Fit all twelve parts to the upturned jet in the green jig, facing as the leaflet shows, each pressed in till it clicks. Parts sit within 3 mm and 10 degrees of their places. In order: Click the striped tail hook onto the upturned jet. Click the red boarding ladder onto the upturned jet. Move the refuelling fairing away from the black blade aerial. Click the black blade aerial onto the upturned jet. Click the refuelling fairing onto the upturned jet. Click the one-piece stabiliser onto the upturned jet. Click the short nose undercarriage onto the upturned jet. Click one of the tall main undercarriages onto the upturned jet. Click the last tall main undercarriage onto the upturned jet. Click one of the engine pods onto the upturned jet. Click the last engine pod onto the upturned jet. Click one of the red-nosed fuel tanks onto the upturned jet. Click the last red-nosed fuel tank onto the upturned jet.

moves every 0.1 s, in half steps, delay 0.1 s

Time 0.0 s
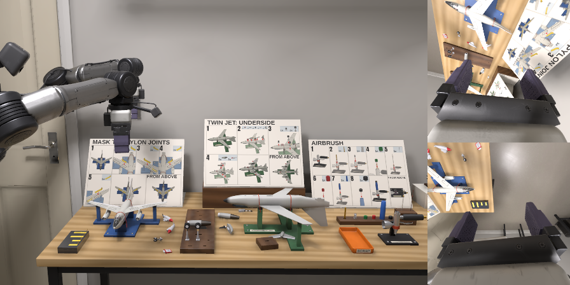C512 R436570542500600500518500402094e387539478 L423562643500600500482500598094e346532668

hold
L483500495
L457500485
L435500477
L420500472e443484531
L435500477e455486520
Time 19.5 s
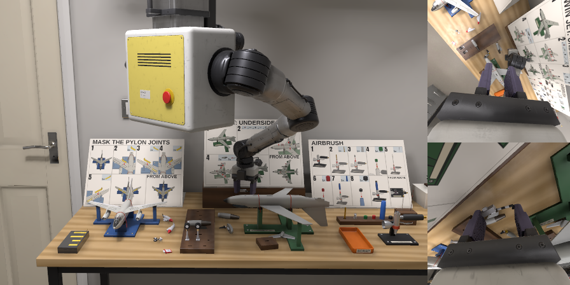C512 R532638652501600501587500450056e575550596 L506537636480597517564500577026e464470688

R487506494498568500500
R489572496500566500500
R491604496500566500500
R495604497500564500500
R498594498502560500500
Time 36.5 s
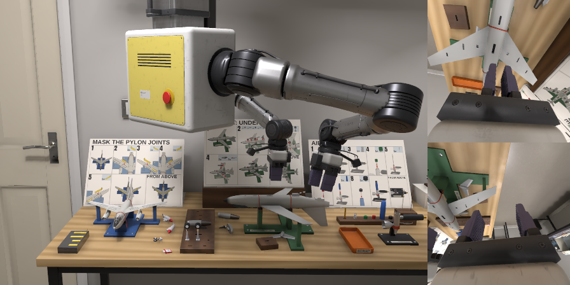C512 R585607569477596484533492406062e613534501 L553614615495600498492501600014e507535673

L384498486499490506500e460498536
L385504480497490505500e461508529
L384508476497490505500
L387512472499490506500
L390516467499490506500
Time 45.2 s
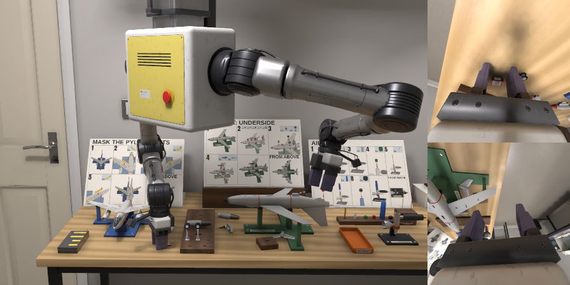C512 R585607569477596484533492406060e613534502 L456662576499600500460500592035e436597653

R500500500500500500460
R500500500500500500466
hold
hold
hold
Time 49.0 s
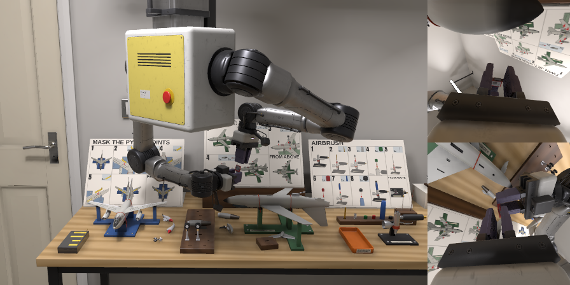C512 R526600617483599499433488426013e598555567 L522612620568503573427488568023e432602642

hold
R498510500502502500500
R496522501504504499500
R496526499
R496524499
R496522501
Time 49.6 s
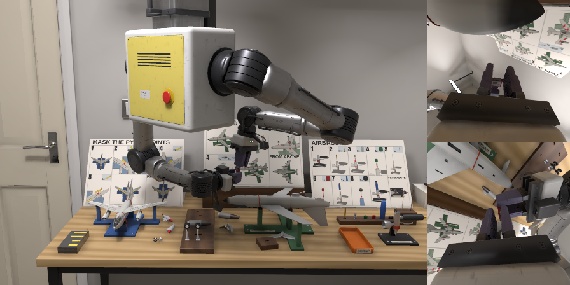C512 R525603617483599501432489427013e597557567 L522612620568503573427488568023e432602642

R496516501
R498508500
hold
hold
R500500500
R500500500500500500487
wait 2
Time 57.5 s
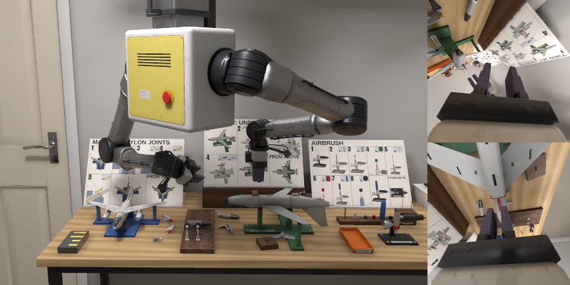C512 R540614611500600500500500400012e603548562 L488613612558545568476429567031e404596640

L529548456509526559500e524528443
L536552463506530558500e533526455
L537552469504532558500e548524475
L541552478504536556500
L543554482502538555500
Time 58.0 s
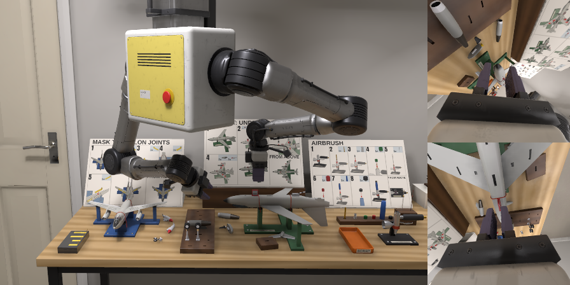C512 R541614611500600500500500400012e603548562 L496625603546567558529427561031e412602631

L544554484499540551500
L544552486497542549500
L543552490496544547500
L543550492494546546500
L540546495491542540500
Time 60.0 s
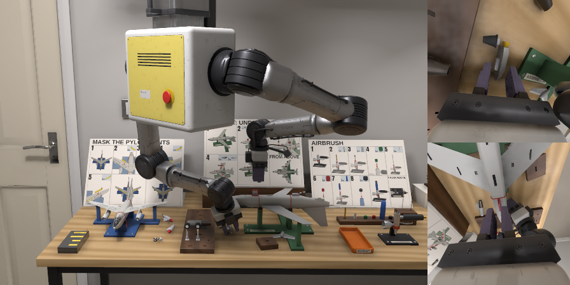C512 R541614611500600500500500400012e603548562 L517659603520592534593472522031e441605635

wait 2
L500500500500500500496
hold
L500500500502500500496
hold
L500500500500500500496
hold
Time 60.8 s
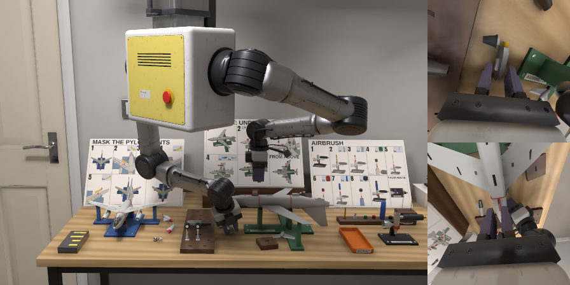C512 R541614611500600500500500400012e603548562 L517659603520591535593471522023e441605634

L500500500500500500496
hold
L500500500500500500496
hold
L498502500500500500496
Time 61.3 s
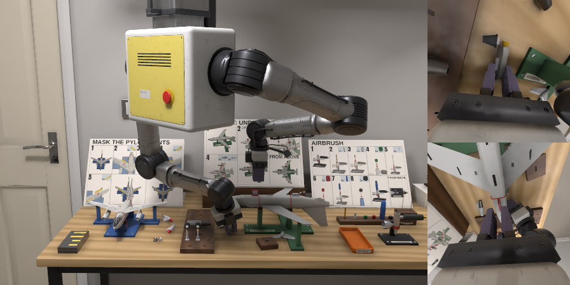C512 R541614611500600500500500400012e603548562 L517659603520592535593471522016e441605634

hold
L498504500500500500496
hold
L496504501498500502497
hold
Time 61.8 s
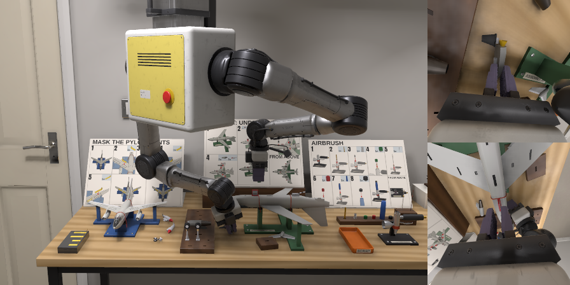C512 R541614611500600500500500400012e603548562 L517659603521592535593471522009e441605634

hold
hold
L496494501e503498508
L493474497500500502497
L488464476
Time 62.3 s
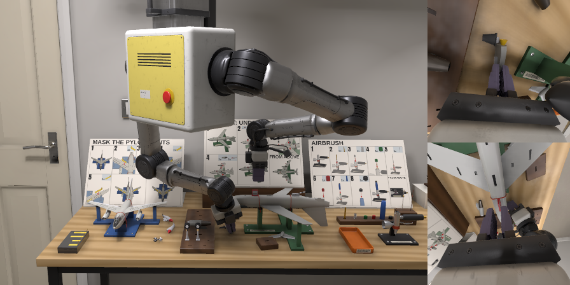C512 R541614611500600500500500400012e603548562 L516656603520592535593472522000e442605635

L483472450
L489488461
hold
L501500504
hold
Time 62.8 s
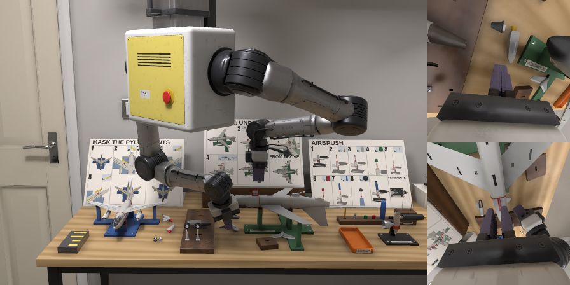C512 R541614611500600500500500400012e603548562 L514652596520592535593472522000e441606632

hold
hold
hold
R500500500500500500521 L500500500500500500531
hold
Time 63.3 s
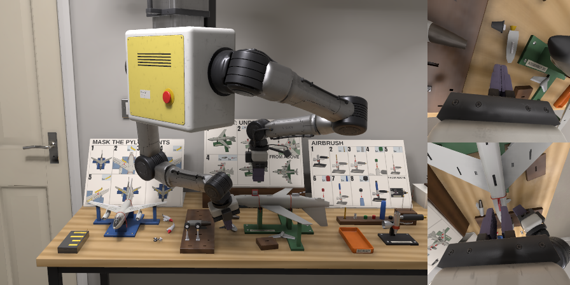C512 R541614611500600500500500400012e603548562 L514652596520592535593472522000e441606632

hold
hold
hold
hold
hold
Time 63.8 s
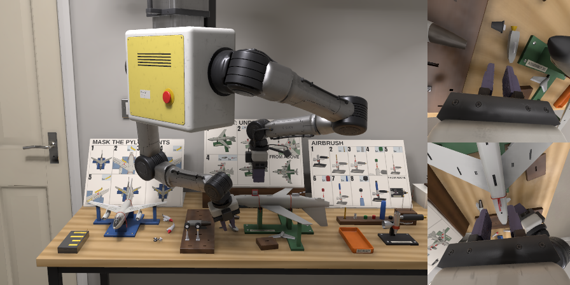C512 R541614611500600500500500400033e603548562 L514652596520592535593472522028e441606632

hold
R495504495505506503500 L497488494
R487512486513516506500 L491466485
R482522477520524511500 L478444469
R479528471525532516500 L461428454
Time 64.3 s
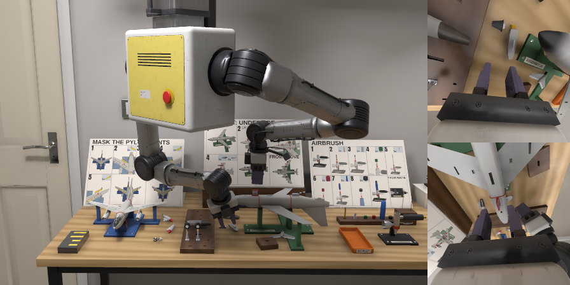C512 R538617608496599509490509401033e604553556 L512645593520592534593472522031e441606631

R479532471528534519500 L447424443
R481536471528536521500 L438430436
R483538473529536523500 L431438431e450508428
R483540475527534526500 L428446426e413502390
R484538479523530526500 L430456429e404492385
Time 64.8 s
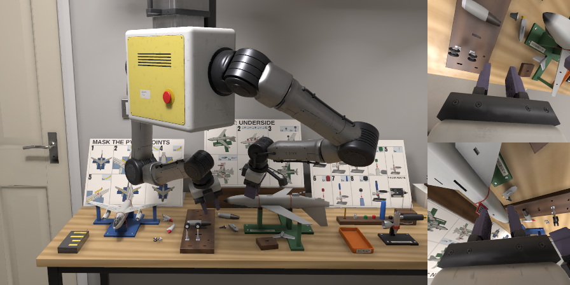C512 R533626601484591537455527415033e602567532 L495627576520592534593472522031e429608614

R487532486520524523500 L443468445e418484407
R491526494518520519500e472534436 L454478458e430480425
R488524492513518518500e448552416 L455480455e433474431
R488528490514518520500e422566394 L450480450e428464430
R490530492516518521500e414560398 L446482449e422456429
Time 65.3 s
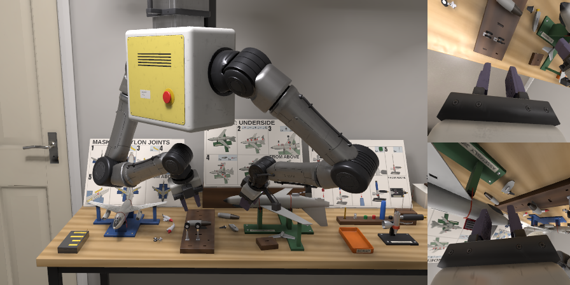C512 R530633599476581553435528429033e594576515 L482621563520592534593472522031e412603596

R491532494516520523500e417548413 L444482447e418444427
R487538496517522529500e420538427 L434482437e409424421
R484544499521524535500e420534441 L423482424e405408422
R484546503521524539500e427530458 L416484420e423418445
R485544509519522539500e443524480 L419486421e448442473
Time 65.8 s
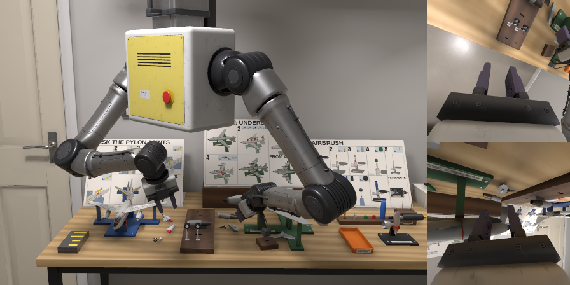C512 R526645597467561572415515450033e569590492 L462616544519592534594472522031e385581573

R488538512517518536500e468518502 L428490430e465460486
R490532512516514530500 L438492440e476470488
R495518507509510517500 L463496464
L488500488
hold
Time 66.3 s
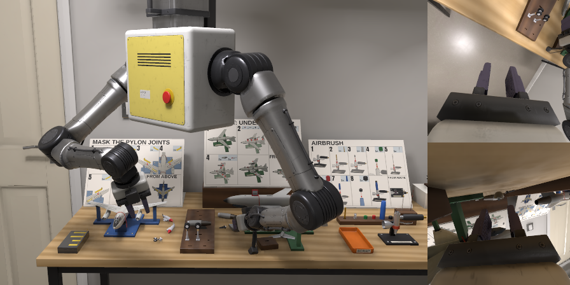C512 R524651600465545582408500461033e565593493 L449614531520592535593472522031e380575570

R500500500
hold
hold
L502500502
hold
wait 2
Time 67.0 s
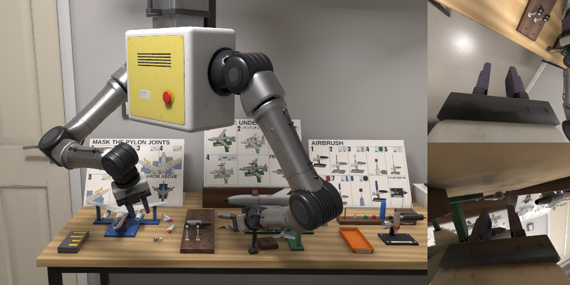C512 R524651600465545582408500460033e565593493 L449614531520592535593472522031e380575570

R491502508499502494500
R486506515498506488500
R483508517498508486500e416528487
R489510516498508486500e415526491
R490516522498504490500e436522507
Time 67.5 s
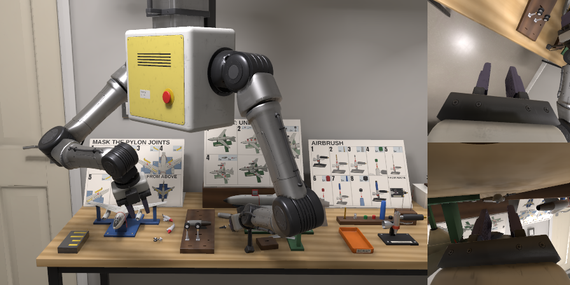C512 R521653603472549583407507464033e554597491 L449614531520592535593472522031e380575570

R489520528e462520523
R493516530e476516527
R496512521e484512521
R497508515e486508515
R498508511
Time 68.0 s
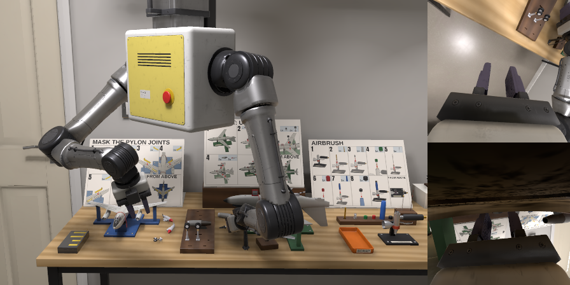C512 R519657609474550582407510465033e543602496 L449614531520592535593472522031e380575570

hold
hold
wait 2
R500500500500500500496
hold
R500500500500500500496
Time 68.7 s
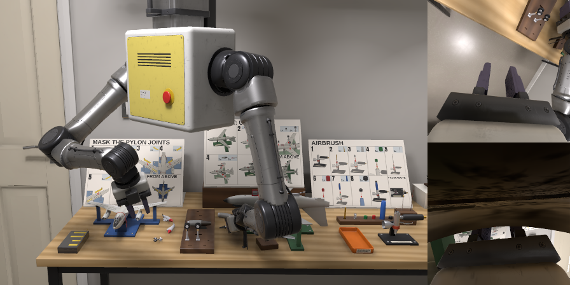C512 R519657610474550583407510465033e542603497 L449614531520592535593472522031e380575570

R500500500500500500496
hold
R500500500500500500496
hold
R500500500500500500496
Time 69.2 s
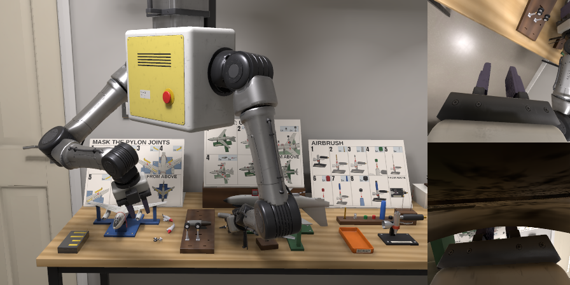C512 R519657610474550583407510465021e542603497 L449614531520592535593472522031e380575570

hold
R500500500500500500496
R500500500500500500505
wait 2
R504478487
R506458468
R504460434
R500478411e495462416
R498510409e506464432
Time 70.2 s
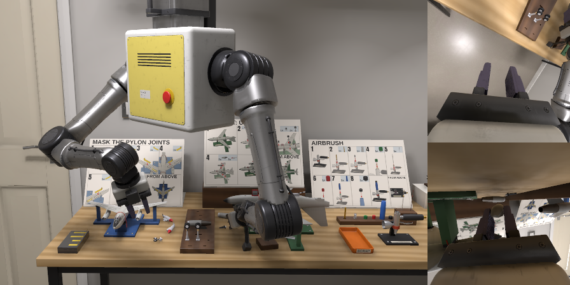C512 R520651603474551582407510465021e542599488 L449614531520592535593472522031e380575570

R495536430e522474462
R498536464e522488488
R500522488e513498502
R500512500e505502505
R498508500e503502504
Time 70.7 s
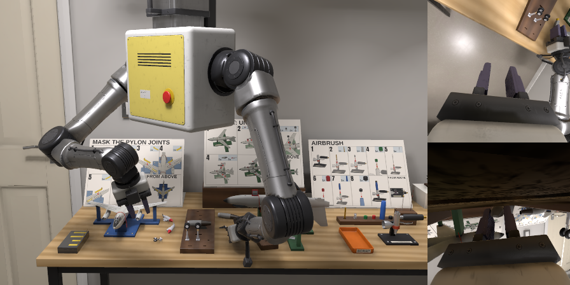C512 R519656588474550583407510465021e545594479 L449614531520592535593472522031e380575570

Re500500502
R500500500
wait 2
R500500500500500500510
R500500500500500500509
hold
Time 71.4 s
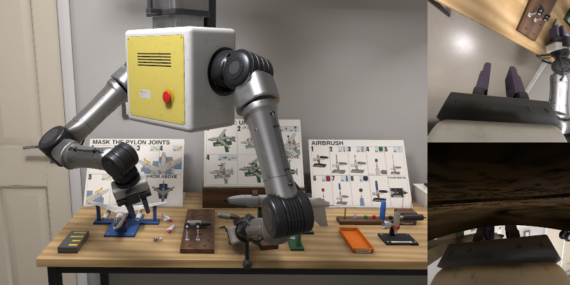C512 R519657588474550583407510465021e545594480 L449614531520592535593472522031e380575570

hold
hold
hold
R503494491 L508504513500506502500
R508484474 L524512534500518502500
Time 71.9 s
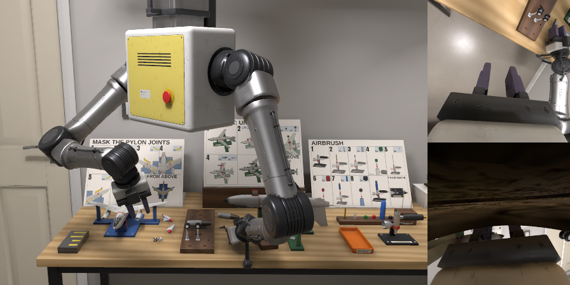C512 R519657587474550583407510465030e545594479 L450614532520592534594472520031e380575571

R519466460 L541522558503530504500
R532446454 L553530578505540505500
R542430464 L561532591505546505500e525554573
R547420481 L562532595507548505500e531556582
R551412499e533462472 L562532596509548504500e536552587
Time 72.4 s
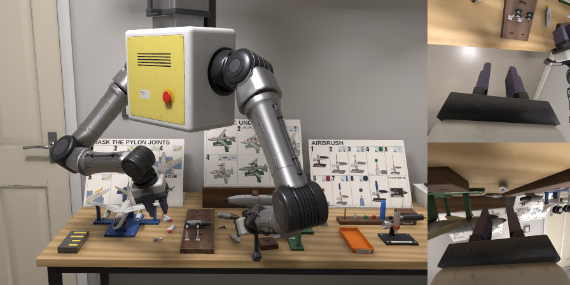C512 R528642578474551582407510465030e551583467 L464622553528592529596477483031e385587587

R552412507e537466481 L562530596509548504500
R553414513e539470489 L562530596509548504500
R552414517e540474495 L562530596511548502500
R548420516e540474499 L562530595511548502500
R543428511e540472499 L564532594511548502500
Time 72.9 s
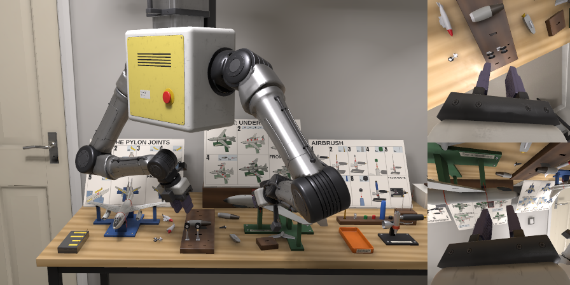C512 R542618581474551582407510465030e562575464 L481630579536590523579483441031e397597614

R531450505e530478499 L564534594513548502500
R513478502e514490499 L563536592514546501500
R502494502 L563540590514546499500
L563544588514548499500
L561546580514544499500
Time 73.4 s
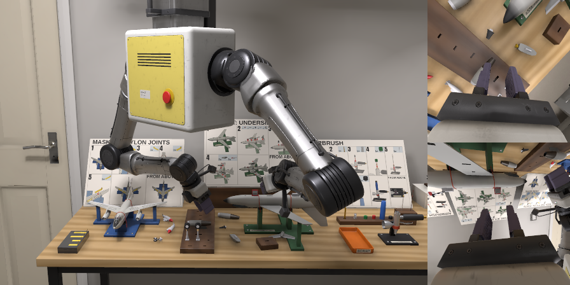C512 R546611581474550582407510465030e566572463 L497639601544588517549493413031e408598637

L557546567512538498500
L541536545510528498500
L518516521504514499500
hold
L498500498500500500500
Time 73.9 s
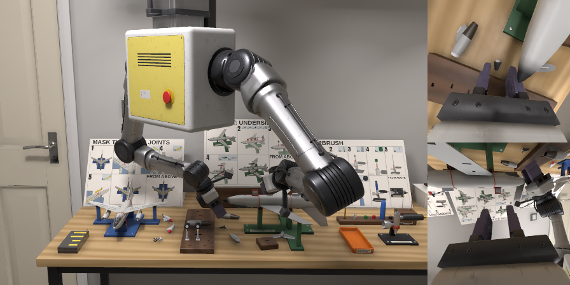C512 R546611581474550583407510465030e566572463 L507648614548587512525500403031e418594653

hold
hold
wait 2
L500500498
hold
hold
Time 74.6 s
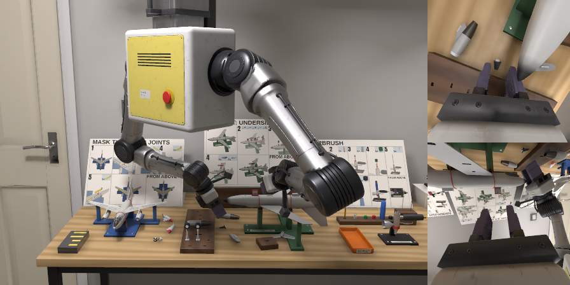C512 R546611581474550583407510465030e566572463 L507648614548587513525500403031e417594653

hold
L509516504
L518534507
R500500500 L524540508
L521538506
L517530505
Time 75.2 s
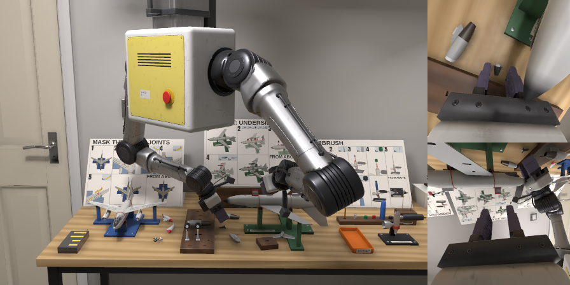C512 R546611581474550583407510465030e566572463 L510654615548587513525500403031e420596652

L513522502
L509514503
L504510501
L502506502
hold
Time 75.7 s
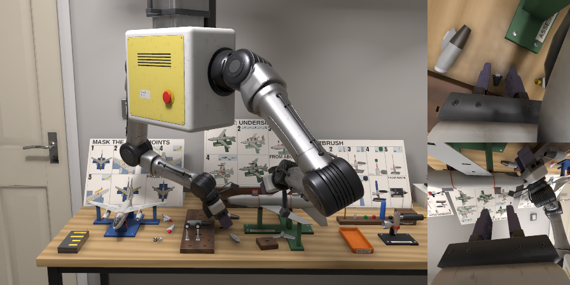C512 R546611581474550583407510465030e566572463 L514659616548587513525500403031e424597651

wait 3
L500500500500500500496
hold
L500500500500500500496
hold
L500500500500500500496
L500500500500500500496
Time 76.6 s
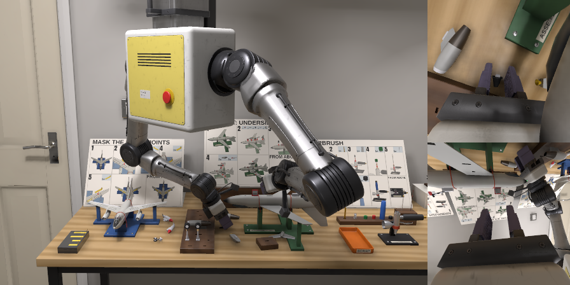C512 R546611581474550583407510465030e566572463 L514660616548587513525500403027e424597650

hold
L500500500500500500496
hold
L500500500500500500496
hold
L500500500500500500496
